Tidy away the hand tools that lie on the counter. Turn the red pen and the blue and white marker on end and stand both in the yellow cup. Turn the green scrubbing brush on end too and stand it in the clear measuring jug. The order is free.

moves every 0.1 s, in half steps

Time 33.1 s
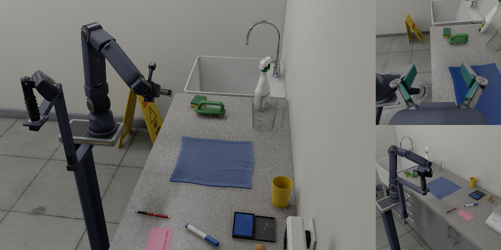C533 R465694611520554582597499477096e407629612

hold
R497506489500502500500
R493514469500504500493
R491520452498512501500
R489524440495524503484
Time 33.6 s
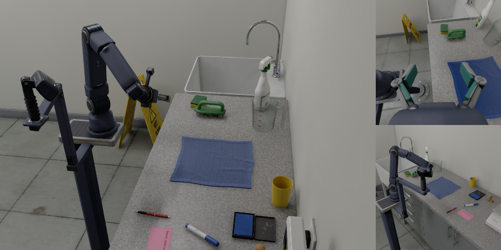C533 R464697603525555579596499470091e408630609

R486528433493530502500
R488530428493534504483
R487532423493536504500
R487532425493536504486
R487532425492536506500
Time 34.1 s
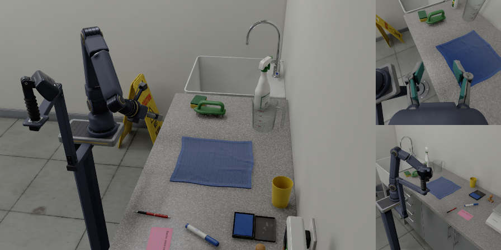C533 R460707580549562561578499438062e408631603

R485532425492538506486
R485532423494538507500
R487532425494536507485
R485532425494536507500
R485530425494538507486e514508481
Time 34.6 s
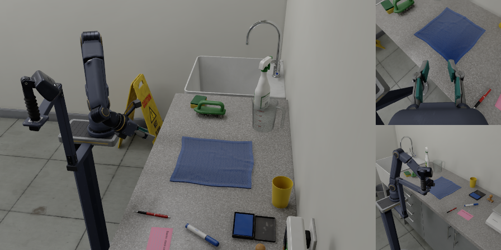C533 R456715561562567540555500416043e408632598

R485532425495538509500e519508478
R487532425495536509490
R485532425496536507500
R485532425498536508500
R484534426498538508500
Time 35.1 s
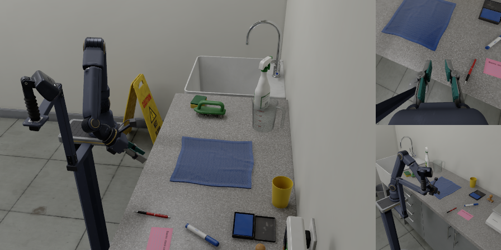C533 R452724540567573516522500403030e412635590

R486538427497538510500
R486542429497538510500
R484546433500536508500
R487546440500534506500
R489546447500534508500
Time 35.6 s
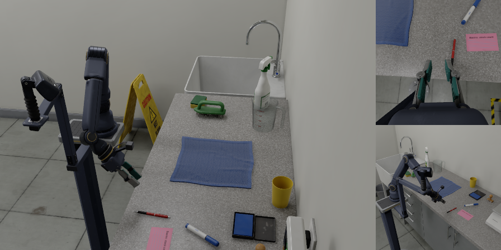C533 R448736521562578493488501401030e416641581

R491546453500528506500
R492546458499520504500
R493542467499514504500e526528470
R497534476e526526474
R498522485e514518481
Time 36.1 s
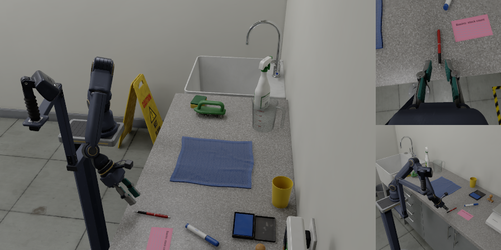C533 R446747512558580485474500403030e421648572

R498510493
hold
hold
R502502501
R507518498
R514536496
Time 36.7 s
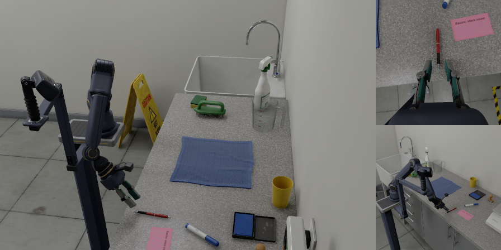C533 R447750511558580484474500403030e422650570

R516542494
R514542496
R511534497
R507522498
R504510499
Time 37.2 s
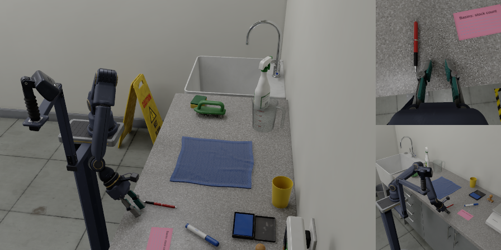C533 R450760510558580485474500403031e425656565

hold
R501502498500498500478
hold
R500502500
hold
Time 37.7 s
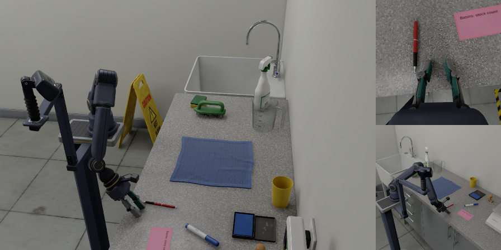C533 R450760510558580485475500403028e425656565

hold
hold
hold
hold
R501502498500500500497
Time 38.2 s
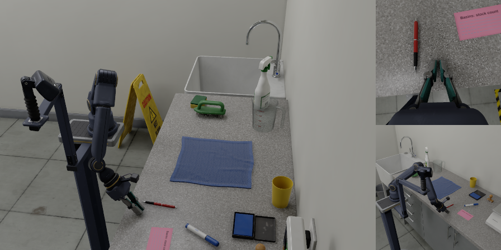C533 R450760510558580485475500403007e425656564

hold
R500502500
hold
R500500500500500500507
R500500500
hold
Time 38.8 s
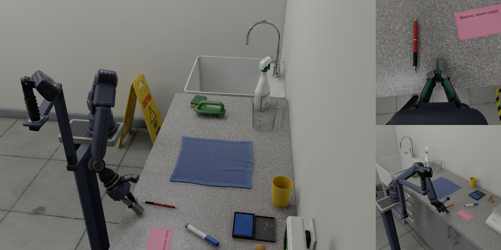C533 R450760510558580485475500403000e425656564

hold
hold
hold
R503486511500500500504
R503472524499500502520
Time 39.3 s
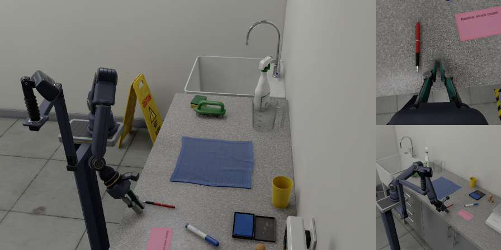C533 R450758511558580485475500403011e425655566

R503460532501500502500
R506454537501500502516
R506458537501500502500
R506468537501500502500
R504488530501500502500
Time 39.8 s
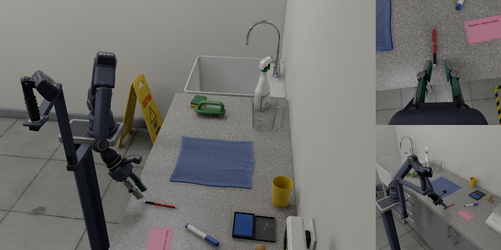C533 R452747522556582485475500403030e423645577

R503504520
R503508511
R501504504
hold
hold
R507518498
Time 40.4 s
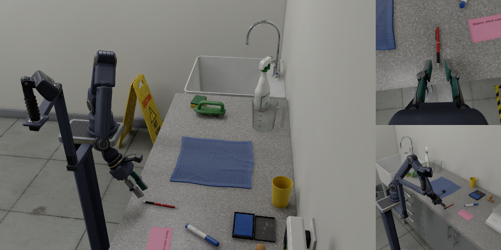C533 R452749524556582486475500403030e423644579

R513536498
R516542496
R516538496
R511530497
R507520498
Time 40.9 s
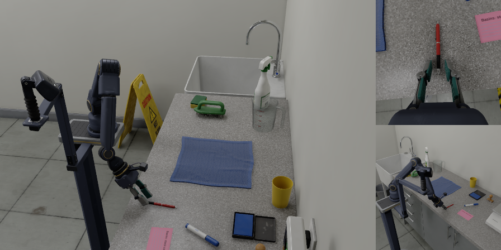C533 R456759523556582486475500403030e427650572

R504510499
hold
R500502500
R500502500500500500478
hold
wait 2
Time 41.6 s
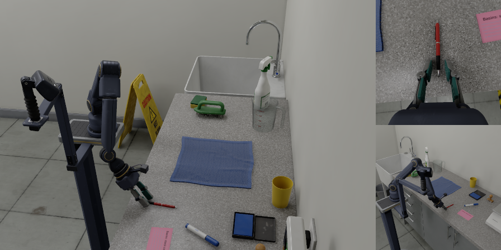C533 R456760523556582486475500403030e427651572

hold
hold
hold
hold
hold
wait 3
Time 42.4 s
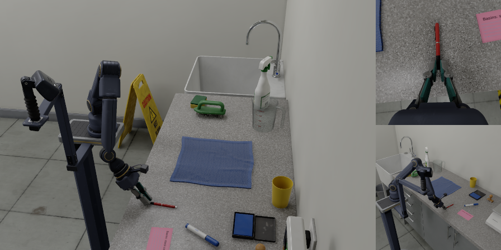C533 R456760523556582486475500403009e427651572

R500482500
R502462501
R508442500496494501500
R513432500489488501500
R517434499484480499500
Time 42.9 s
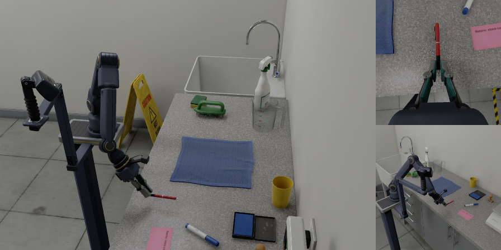C533 R458748523556581485479496402009e425644579

R525444499479474500500
R530452498477472501500
R532456499475472501500
R535460500475472501500
R539462501475472499500
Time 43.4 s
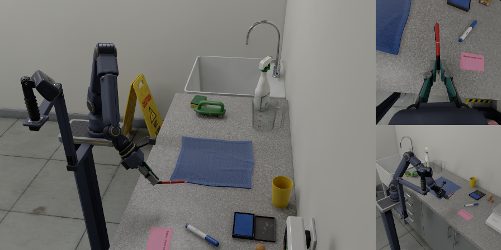C533 R466735523559578482505474404009e423639587

R544466500475472501500
R544470500475474501500
R546472501473474500500
R548474502472474502500
R548478500474474503500
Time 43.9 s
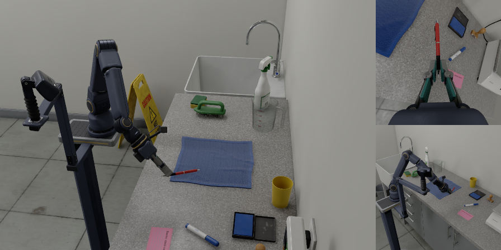C533 R478726523564574479530451418009e423638591

R550480500474474503500
R550482500472474502500
R550482500472474502500
R550484500472476502500
R552484501472476502500
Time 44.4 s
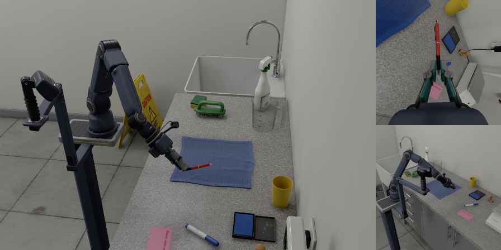C533 R492721523567570476549434443009e426639591

R550484500472476504500
R550484500472476504500
R550484500470478504500
R552484501470478504500
R552484501471478506500
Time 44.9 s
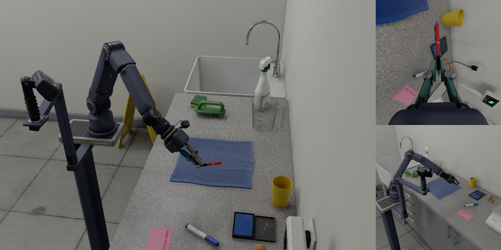C533 R507717523570566473561425476009e430640591

R550484500471478506500
R550482500470478504500
R551484503469478505500
R550484500469480505500
R550482500469480505500
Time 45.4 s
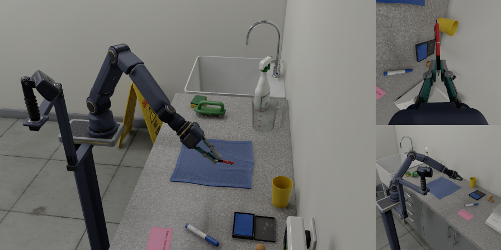C533 R521712523573561469567427512009e435643590

R550484500471480506500
R550484500469480505500
R550484500469480507500
R550484500469482507500
R550484500469482507500
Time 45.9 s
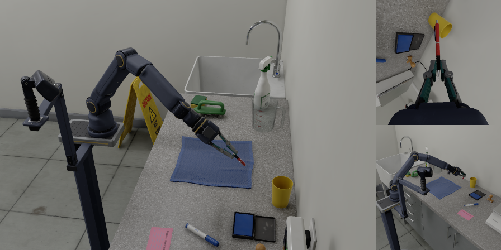C533 R535708524575557466566440545009e441647590

R550484500469482507500
R550486500469482507500
R551486503468482509500
R552486501468482509500
R552488501467484507500
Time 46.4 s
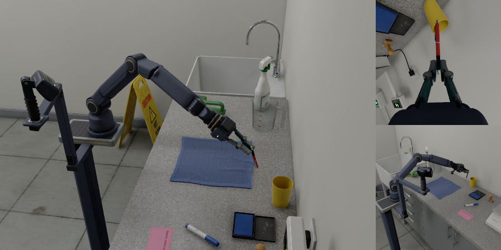C533 R549704524577552463559463572009e450653591

R550490500467484507500
R550492500468484509500
R548494500470486510500
R550496500472488509500
R551502498477490506500
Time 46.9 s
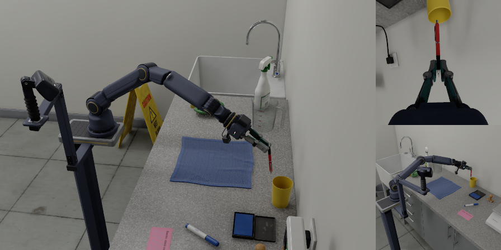C533 R563702524578547459550492586009e460663592

R552508501484492504500
R543514502491496502500
R531516501
R519512499
hold
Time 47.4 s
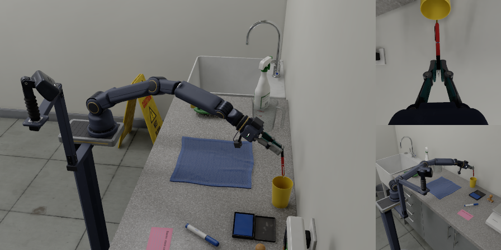C533 R574706524579545458547500588009e467676590

hold
hold
R500500500
hold
R500504500
R501520502499500504500
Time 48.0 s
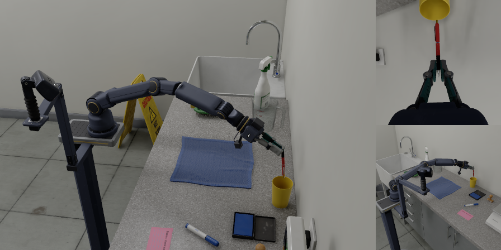C533 R574706524579545458547500588009e467676590

R505542504498500506500
R507560506500500508500
R506570508500502508500
R506572508500502508500
R507568506499500510500
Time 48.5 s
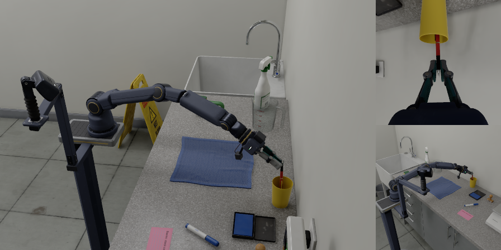C533 R575724526574551457548504588009e471684591

R507556506498500508500
R505546506499500504500
R503534503
R501522502
R499510502
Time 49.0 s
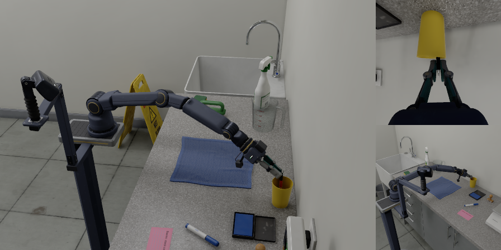C533 R576734527573553457547506588009e473690592

R500504500
hold
hold
R500500500499500502513
hold
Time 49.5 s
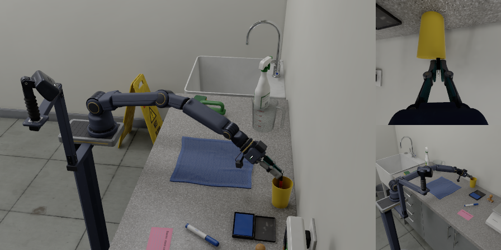C533 R576734527573553457547507588009e473691592

R500500500500500500500
hold
hold
hold
hold
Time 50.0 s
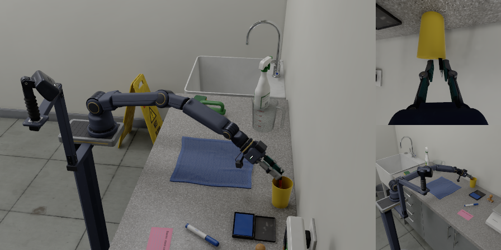C533 R576734527573553457547507588022e473691592

hold
hold
hold
hold
R495480509
